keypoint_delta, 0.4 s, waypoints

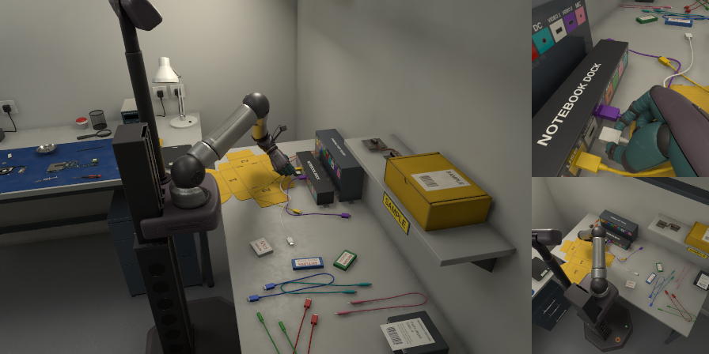R 97 932 1527, 59 80 11, 17 1 -99, 7, tips 16 31 124, 16 62 125, 7 45 66, -10 42 58, -22 40 53. Base. Camera 1819, -2 53 85, 100 4 0

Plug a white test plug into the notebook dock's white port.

R509500502500500493497500508t501507499i501493498m500500500r500500499l501501499 B500500500
